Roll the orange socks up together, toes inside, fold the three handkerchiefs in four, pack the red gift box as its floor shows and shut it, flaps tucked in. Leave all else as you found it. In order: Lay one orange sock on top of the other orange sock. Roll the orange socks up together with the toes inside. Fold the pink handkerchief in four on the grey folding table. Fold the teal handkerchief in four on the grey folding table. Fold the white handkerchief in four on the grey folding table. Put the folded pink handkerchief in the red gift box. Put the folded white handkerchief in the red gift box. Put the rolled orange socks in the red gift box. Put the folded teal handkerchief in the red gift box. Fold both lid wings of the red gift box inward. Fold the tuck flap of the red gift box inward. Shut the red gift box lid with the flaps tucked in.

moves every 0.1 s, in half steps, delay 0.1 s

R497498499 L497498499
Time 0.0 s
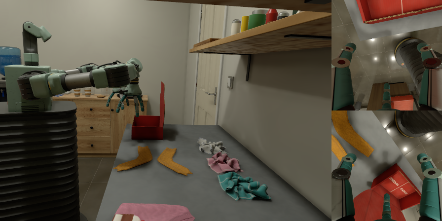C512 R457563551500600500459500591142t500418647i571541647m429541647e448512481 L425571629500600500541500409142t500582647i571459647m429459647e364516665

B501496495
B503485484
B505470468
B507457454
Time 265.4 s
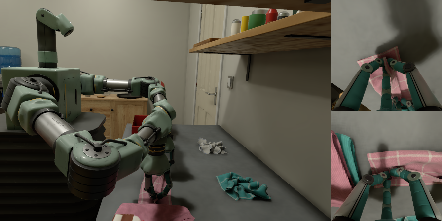C512 R492605418500600500556500583007t500501644i512510645m486509644e462551355 L498604462500600500599500513000t500509648i505496648m495495648e479527528

R476464500 L474460501502498499500
R471462500500496500500 L468458502502498499500
R470460501500496500500 L463456502500496500500
R467462500498496501500 L461456501500496500500
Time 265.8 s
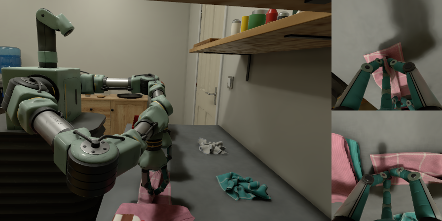C512 R489600418501600500554500584007t500501644i512510645m486509644e461548354 L495599462501600500599499515000t500509648i505496648m495495648e479523529

R465462501498496501500 L459458502
R465464501498496501500 L459458502500496500500
R462466500500496500500 L457460503
R461468501500496500500 L454462502500496500500
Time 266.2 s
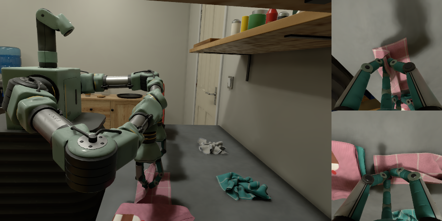C512 R485595418501600499553500585007t500501644i512510645m486509644e461546353 L490594462501600500599499516000t500509648i505496648m495495648e478519530

R460470499500496500500 L452466501
R458474500500496500500 L450470501500496500500
R455484499500496500500 L447480501
R452494501500494500500 L445490501500496500500
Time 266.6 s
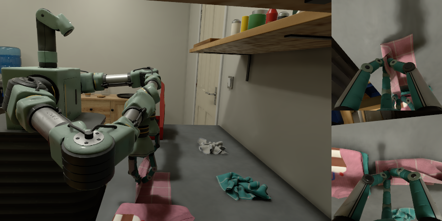C512 R478590418501600500551500586007t500501644i512510645m486509644e460544352 L482588462501600500598499518000t500509648i505496648m495495648e478515531

R452504501498494501500 L445500500500496500500
R456512501498494501500 L449508500
R473522499 L470520501
R494532501 L492532502
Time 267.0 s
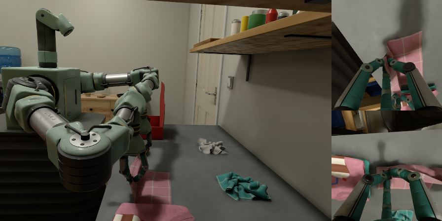C512 R471590418501600499548500588007t500501644i512510645m486509644e459544351 L474587462501600500598499520000t500509648i505496648m495495648e478516530

R511536499500502500500 L512540503
R522536501500504500500 L523542502500502500500
R527534501 L530540503
R529530502500504500500 L534538502500504500500
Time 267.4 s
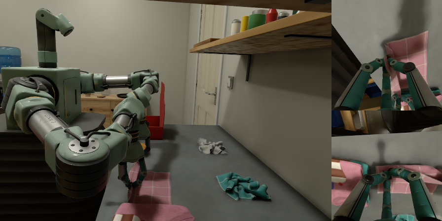C512 R472596417500600499548500587007t500501644i512510645m486509644e458547350 L474593462501600500598499521000t500509648i505496648m495495648e479519530

R534526502500506500500 L539534504500504500500
R537522503500506500500 L543530502
R538518502500506500500 L546526503498506501500
R539516504 L548522504
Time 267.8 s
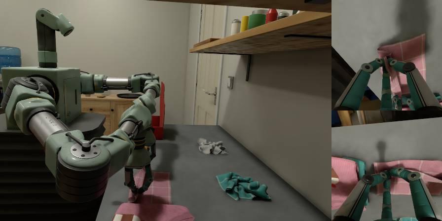C512 R477600418500600500551501586007t500501644i512510645m486509644e458550351 L480599462500600501598500519000t500509648i505496648m495495648e479523530

R539514504499506498500 L550518503499506498500
R538512502499506498500 L551516505
R537508503499506498500 L546512505499504498500
R532506503 L544510504
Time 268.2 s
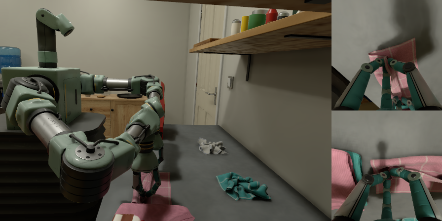C512 R483603418500600499553501585006t500501644i512510645m486509644e459551353 L488602462500600500599500516000t500509648i505496648m495495648e479525529

R526502503500504500500 L535506504500502500500
R521500501500504500500 L529502504
L517500503
hold
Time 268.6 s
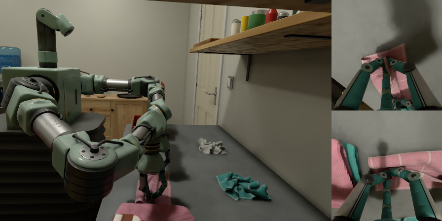C512 R488604418500600500555500583007t500501644i512510645m486509644e460551354 L494604462500600500599500515000t500509648i505496648m495495648e479526528

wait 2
R498498501 L499496503
hold
R501498502 L501496502
R510496502 L508496503
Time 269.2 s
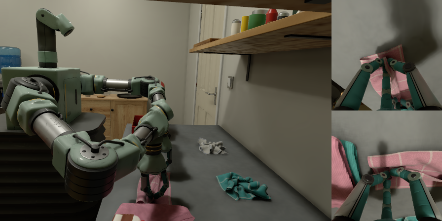C512 R489604418500600500556500583007t500501644i512510645m486509644e461551355 L496604462500600500599500514000t500509648i505496648m495495648e479526528

R517496503 L515496504498502501500
R517494503 L515496504
hold
hold
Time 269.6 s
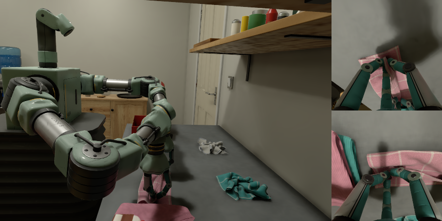C512 R492604418500600500556500583007t500501644i512510645m486509644e461551355 L498604463500600500599500514000t500509648i505496648m495495648e479526528

hold
R498498501
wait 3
R498496501502500499500t500506496i489491493m508495496 Lt500483490i480512485m519513485
Rt500493500i497495497m502499499 Lt500496495i494504493m506505493
R501494502t500481502i506501501m495503502 L498496501t500509498i509496498m491496498
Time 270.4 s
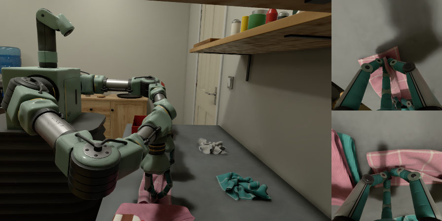C512 R492604418500600500556500583006t500501644i513510645m486509644e462551356 L498604463500600500599500514000t500509648i505496648m495495648e479526528

R501494502t500477502i510504502m492505503 Lt500514499i514492499m485493499
Rt500479502i511505503 L498494501501498497500t500515501i516491501m483492501
Rt500489500i506503501 Lt500508501i510494501m490495501
Rt500496500 Li504498501m497498501
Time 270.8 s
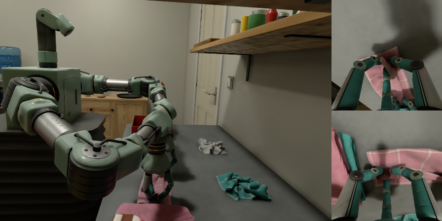C512 R492604418500600500556499583026t500481646i519511646m481511646e461551355 L498604463500600500599500514018t500519646i514492646m486492646e479526528

L496498502500500500500t500499500
hold
hold
hold
R503494501 L501494502
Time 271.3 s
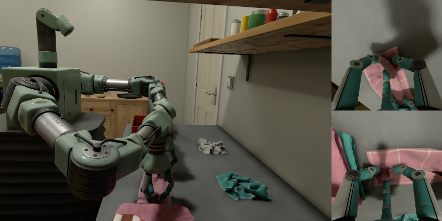C512 R493604418500600500556499583036t500474646i522513647m478513647e462551355 L498604462500600500599500514031t500523647i520488647m480488647e479526528

R507492501 L506490504
R515486499 L513482505
R520482500 L518476505
R524476500 L518470505
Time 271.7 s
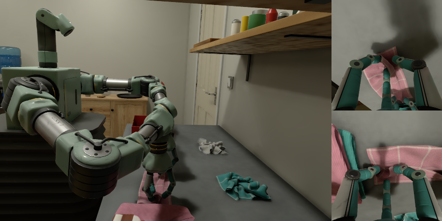C512 R494603418500600500556499583036t500474646i522513647m478513647e462550356 L500602463500600500599500514031t500523647i520488647m480488647e479525528

R526470499498500501500 L516466506
R525466497 L511462506500498500500
R522462499498498501500 L508460507500496500500
R520460500500494500500 L503460507500494500500
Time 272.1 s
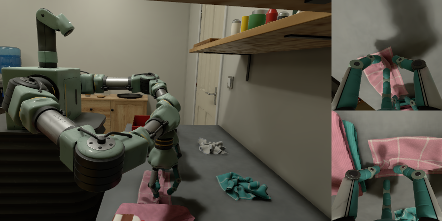C512 R498599418500600500556500583036t500474646i522513647m478513647e464548357 L502598463500600500599500514031t500523647i520488647m480488647e479522528

R516458501500492500500 L503460505500490500500
R513458500500492500500 L501462506500488500500
R509460500500492500500 L500466504500488500500
R506466499 L498472505498490501500
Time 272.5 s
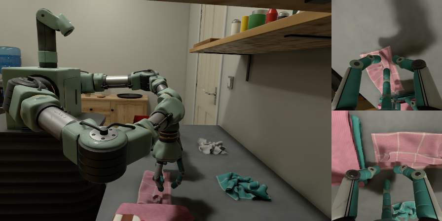C512 R501593417500600500553500585036t500474646i522513647m478513647e466543358 L503592464500600500598500520031t500523647i520488647m480488647e479519528

R503474501500494500500 L497478504500492500500
R501482502 L497486504500494500500
hold
hold
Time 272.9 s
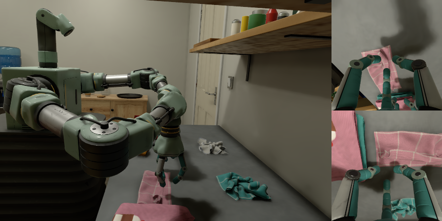C512 R502589417499600500550500587036t500474646i522513647m478513647e466541358 L503589464500600500597500524031t500523647i520488647m480488647e478517529

hold
hold
R492498502t500508500i493496500m507496500 L492498502t500492500i492504500m508505500
R487498501t500511500i490494500m510494500 L486498498500502500500t500496500i497502499m503502499
R481502502499498498500t500512500i489494500m511494500 L476498496500504500500t500493498i491505496m510506496
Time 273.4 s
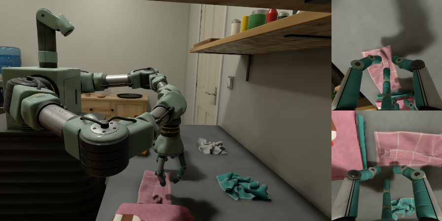C512 R502589417499600500550500587033t500476646i521512647m479512647e466540358 L503589464500600500597500524027t500521647i519489647m481489647e478516529

R475504503t500502500i497498499m503498499 L468500493t500495500i495503500m505503500
R469508504t500506498i492495496m508495496 L458504491500506500500i498501501m503502501
R464510504t500501499i499499499m501499499 L454508491498506501500t500497501i499501502m502501502
R462514504500498500500t500506498i493496497m507496497 L451512490498508501500t500499499i498501499m502501499
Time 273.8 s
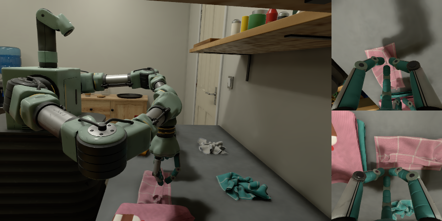C512 R498590417500600500549500587009t500487646i510506645m490506645e465541357 L498590463500600500598500522012t500513646i513493646m488493647e478516529

R462518504t500508497i490494495m510494495 L453514489498508501500t500493497i490506495m510506495
R462520504t500510495i487492492m513492492 L453516489500508500500t500498500i497501500m501501500
R462524504t500498502i503502503m497502503 L455520488500508500500t500497499i497502498m504502498
R466526503t500498502i502502502m498502502 L457524489500508500500t500494497i492505496m509505495
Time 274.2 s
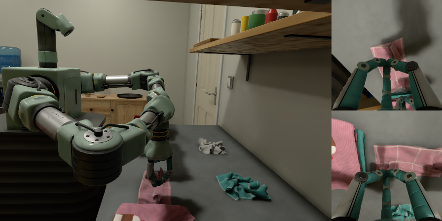C512 R493593418500600500549500587000t500492644i506503643m494503643e464544355 L492592461500600500598500518001t500509645i508496644m493496645e478518529

R468530502t500498502i503503503m497503503 L460530490500508500500t500501501i501499501m498499501
R475534503t500501499i498499499m502499499 L468536493500508500500
R479536503t500500501i501501501m499501501 L475540494500508500500
R486536502 L483540497m498499501
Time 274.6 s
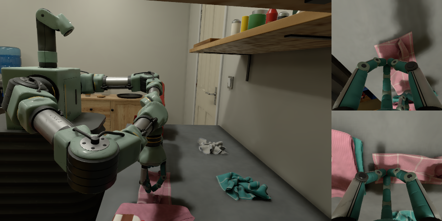C512 R489597418500600500548500587004t500490646i508505646m492505646e462547354 L486596459500600500599500514003t500510646i508495645m492496646e479521528

R492534502t500499501m498501501 L488540497i501500501
R494528501 L493532499500502500500
R496522502 L496526500500502500500
hold
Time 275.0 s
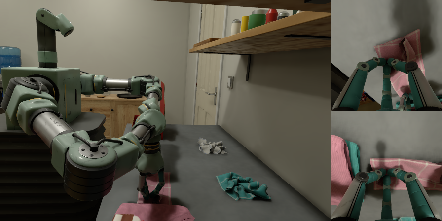C512 R487604418500600500548500587005t500489647i509505646m491505646e460550354 L484603459500600500599500511006t500511646i510495647m491495647e479525526

hold
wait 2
R498498501
L499500503
hold
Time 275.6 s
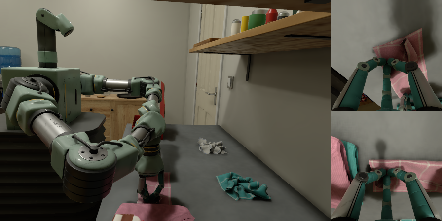C512 R487605418500600500548500587005t500489647i509505646m491505646e460552354 L484605459499600500599501511006t500511646i510495647m491495647e479527526

R498500501 L499502503
hold
L496502502
L496502502
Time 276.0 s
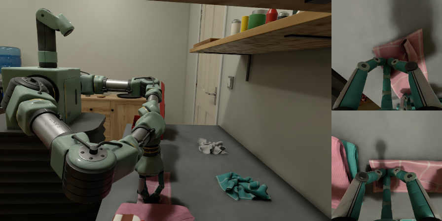C512 R487606418500600500548500587005t500489647i509505646m491505646e460552354 L484606459499600500599501511006t500511646i510495647m491495647e479527526

L496502502
hold
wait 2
Rm496502500 Lm500499500
hold
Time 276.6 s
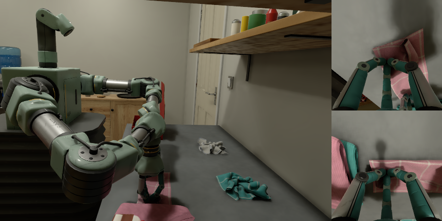C512 R487606418500600500548500587005t500489647i509505646m491505646e460552354 L484606459500600500599500511005t500511646i510495647m490495646e479528526

Rm492505503
Rm492505503
Rm492505503
Rm491505503
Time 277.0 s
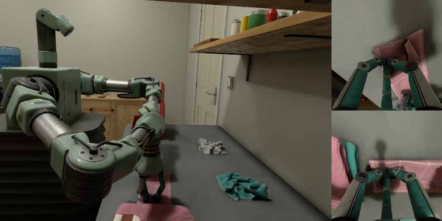C512 R487606418500600500548500587010t500489647i509505646m485509648e460552354 L484606459499600500599501511005t500511646i509495647m491495646e479528526

Rm491505502
Rm491505502
Rm491505502 Lm500499501
Rm491505502
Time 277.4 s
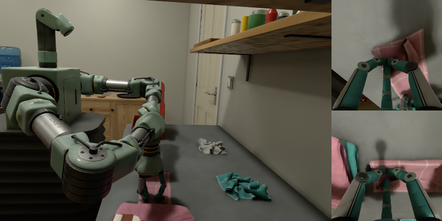C512 R487605418500600500548500587015t500489647i509505646m478513650e460552354 L484606459500600500599500511005t500511646i509495647m491495646e479528526

Rm491505502
Rm491505502 L498500501
Rm491505501 Lm499498500
Rm491505501
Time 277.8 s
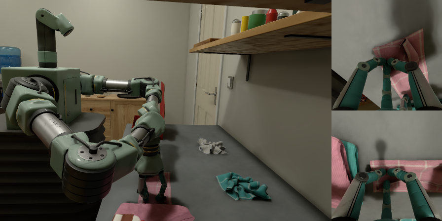C512 R487605418500600500548500587019t500489647i509505646m473516651e460552354 L484606459500600500599500511005t500511646i510495647m491495647e479528526

Rm491505501
Rm491505501
Rm491505501
Rm491505501 Lm499498501
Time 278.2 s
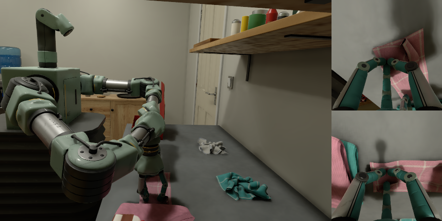C512 R487605418501600500548500587023t500489647i509505646m468518651e460552354 L484606459500600500599500511005t500511646i509495647m491495646e479528526

Rm491505501 Lt500501500i500499500
Rm491505500
Rm491505500
Rm491505500
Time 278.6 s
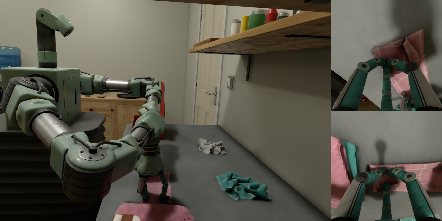C512 R487605418501600500548500587026t500489647i509505646m464520652e460552354 L484606459500600500599500511006t500511646i509495647m491494646e479528526

Rm491505500
Rm491505500
Rm491505499 Lt500500501m498498502
Rm491505499
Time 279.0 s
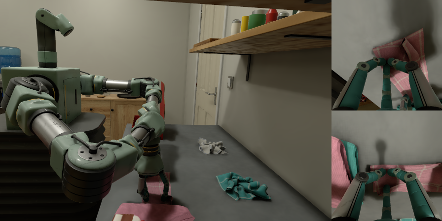C512 R487605418501600500548500587031t500489647i509505646m457525651e460552354 L484606459500600500599500511006t500511646i509494647m491494646e479528526

Rm491505499
Rm491505499
Rm491505498
Rm491505498
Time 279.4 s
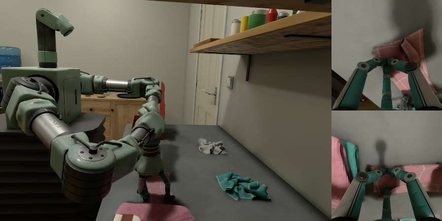C512 R487605418501600500548500587038t500489647i509505646m449529651e460552354 L484606459500600500599500511006t500511647i509494647m491495647e479528526

Rm491505498
Lt500501500
Rm495503499
hold
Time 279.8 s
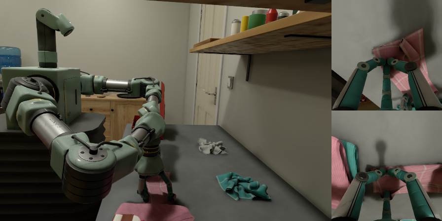C512 R487606418500600500548500587045t500489647i509505646m440535649e460552354 L484606459500600500599500511005t500511647i509494647m491494647e479528526

Rm497502499 Lm497498501
Rm497502499
Rt500493501i508505501m516491503
R496496502t500482500i516509500m539478499 L501498502
R495494503m537479498 L504498503
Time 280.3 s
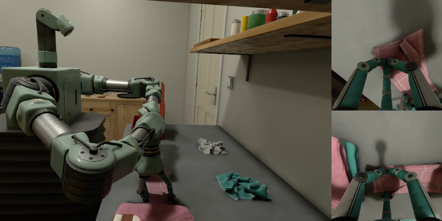C512 R487606418500600500548500587047t500485647i513507647m443533650e460552354 L484606459500600500599500511006t500511647i509494647m490494647e479528526

R492492502t500492499i507504500m518490498 L510500502t500501500
R491488500t500517498i486492498m481511499 L516500501499500498500i500501500
R491484500500498500500t500521497i482489496m479512500 L521500503m498500501
R492482502t500515498i486492497m482510499 L526500503m498501500
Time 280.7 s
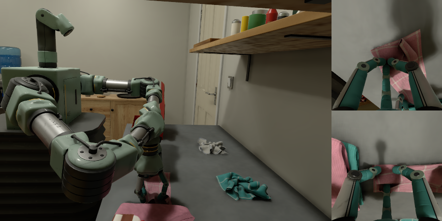C512 R486605418500600500548500587040t500482646i516509646m459524649e460552354 L486606459500600500599500511007t500511646i509494647m490492647e479528526

R494482501t500505500i494497499 L529500504m498502500
R496482502500498500500t500481502i517510503m523486499 L529500504t500499500
R498482501m526485499 L528500502
R501482502500496500500t500484501 L528500502m499502500
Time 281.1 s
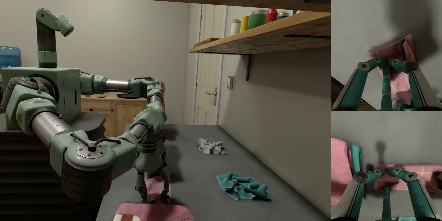C512 R486602418500600500548500588038t500482646i514509646m459523648e460550353 L490606459500600500599500511007t500511646i509495647m489493647e479528526

R504482505t500493500 L529500504i501500500
R509482505500496500500 L529500504m500502500
R511484506500496500500t500499500 L528500502t500501500
R515486504500496500500 L526500503
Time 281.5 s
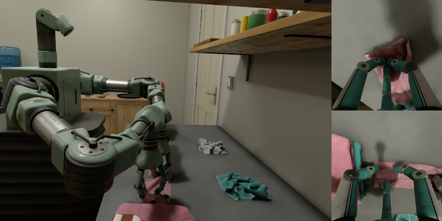C512 R486600418500600500546500589042t500471647i524514647m474515647e461549354 L494606459500600500599500511006t500510646i509494646m489494646e479528525

R513488505500496500500 L521500501t500501501m500501501
R511490504 L517500503t500501501m500501501
R506492504
R504494503
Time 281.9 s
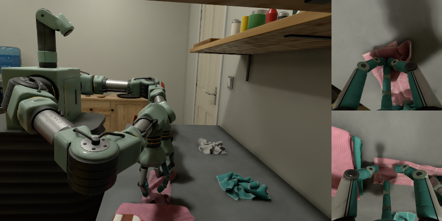C512 R489599419500600500544500590042t500471647i525514647m474515647e462548354 L498606459500600500599500511005t500510646i510494646m491495647e479528525

hold
L501500502
hold
Lt500502500
hold
Lm498500500
Lt500501501
